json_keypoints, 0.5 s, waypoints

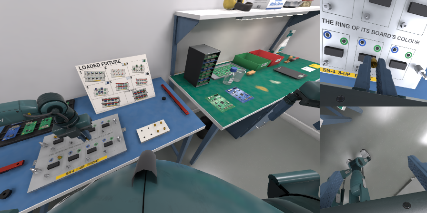R 266 -446 269, 0 0 -100, -39 -92 0, 110. L 377 298 94, 0 0 -100, 34 -94 0, 11. Base. Camera 110 -8 535, 70 -7 -72, -10 -99 0
{"right": {"points": [266.4, -445.3, 388.6, 291.1, -385.7, 268.3, 240.7, -505.6, 268.9]}, "left": {"points": [376.9, 298.4, 214.2, 382.2, 283.6, 94.2, 371.9, 312.4, 94.1]}, "base": [0.0, 0.0, 0.000]}

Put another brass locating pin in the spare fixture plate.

{"right": {"points": [266.6, -445.6, 388.7, 291.1, -385.9, 268.4, 240.8, -505.7, 268.9]}, "left": {"points": [349.8, 395.6, 171.6, 353.0, 386.6, 51.5, 346.2, 405.4, 51.6]}, "base": [-0.2, 0.1, 0.000]}
